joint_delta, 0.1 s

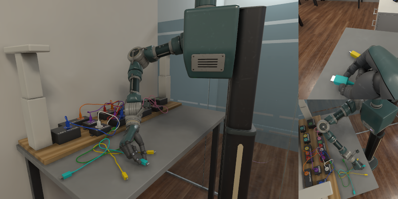R joints 78 8 -136 101 68 5 48, 249 172 27, -59 24 -77, 37 93 1, 4, tips 16 33 124, 16 59 125, 6 44 69, -10 40 60, -21 40 55. Torso joints 754. Base. Camera 28 739 402, 30 -92 -23, -95 -31 -1

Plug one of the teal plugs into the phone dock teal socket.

R515553551561558432431496t500506499i501494498m500500497r500500498l500501498 B500500500
